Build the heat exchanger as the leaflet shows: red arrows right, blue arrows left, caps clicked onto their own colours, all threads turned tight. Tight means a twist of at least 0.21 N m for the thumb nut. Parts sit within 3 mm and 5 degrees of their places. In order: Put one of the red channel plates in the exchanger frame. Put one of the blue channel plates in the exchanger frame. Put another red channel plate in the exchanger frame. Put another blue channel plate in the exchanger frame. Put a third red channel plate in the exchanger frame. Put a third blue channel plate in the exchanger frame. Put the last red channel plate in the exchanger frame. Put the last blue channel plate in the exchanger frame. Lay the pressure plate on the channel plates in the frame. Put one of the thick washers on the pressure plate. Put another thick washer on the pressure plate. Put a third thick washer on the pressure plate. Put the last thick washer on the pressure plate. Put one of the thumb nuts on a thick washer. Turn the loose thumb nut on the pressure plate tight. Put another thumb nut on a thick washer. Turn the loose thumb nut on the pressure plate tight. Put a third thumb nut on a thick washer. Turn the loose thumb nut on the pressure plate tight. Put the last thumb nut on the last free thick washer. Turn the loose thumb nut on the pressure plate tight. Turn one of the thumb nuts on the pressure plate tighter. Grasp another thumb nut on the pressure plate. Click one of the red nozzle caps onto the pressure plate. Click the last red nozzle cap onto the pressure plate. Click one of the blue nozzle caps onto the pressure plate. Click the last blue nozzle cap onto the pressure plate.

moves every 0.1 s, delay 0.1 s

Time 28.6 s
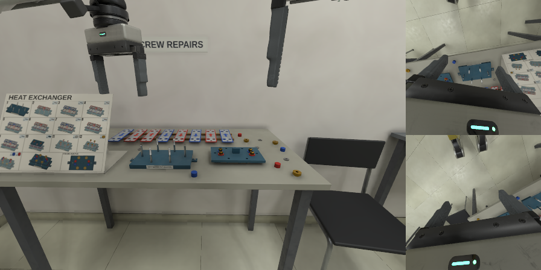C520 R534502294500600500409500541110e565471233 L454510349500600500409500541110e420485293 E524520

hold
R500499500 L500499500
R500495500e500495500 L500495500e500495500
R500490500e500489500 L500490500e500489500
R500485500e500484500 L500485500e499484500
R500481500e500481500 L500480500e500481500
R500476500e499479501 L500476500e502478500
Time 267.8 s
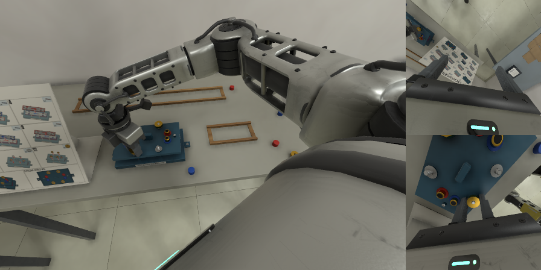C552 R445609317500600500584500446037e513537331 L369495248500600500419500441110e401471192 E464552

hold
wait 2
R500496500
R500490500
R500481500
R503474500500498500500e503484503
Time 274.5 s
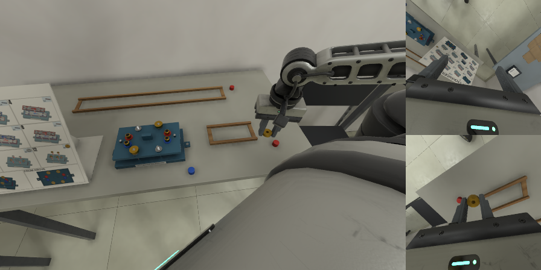C552 R543599327501600500400501509027e606524299 L369495248500600500419500441110e401471192 E464552

R438500509500477500500
R437500508500477500500
R437500508500478501500e444510541
R437500508500478501500
R438500509501477501500
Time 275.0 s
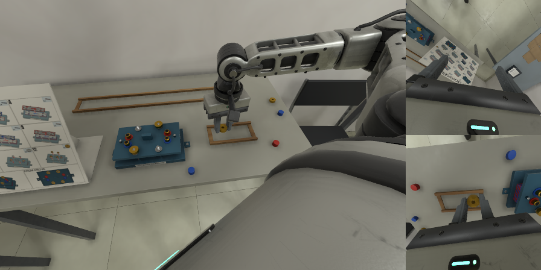C552 R510599331500600500405500468027e581532326 L369495248500600500419500441110e402471192 E464552

R438500508501477500500
R438500508500478500500
R437499508500478501500
R437499508500478501500
R438500509500478501500
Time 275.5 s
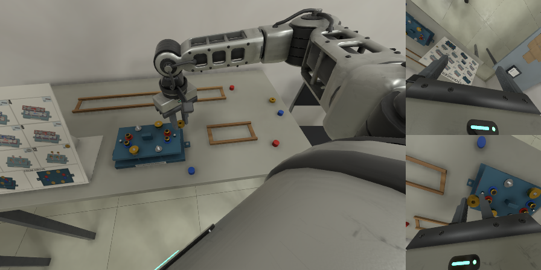C552 R476599336501600500427500432027e548535337 L369495248500600500419500441110e402471192 E464552

R440501509500478501500
R444502508501479501500
R455504506501483501500
R468507505501488500500
R483508504501494500500
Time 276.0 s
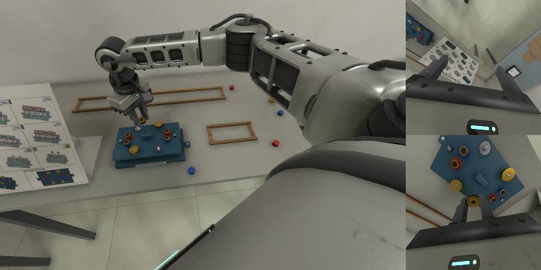C552 R446600339500600499457500410027e518537333 L369495248500600500419500441110e402471192 E464552

R493506502
R498503501500499501500
hold
hold
hold
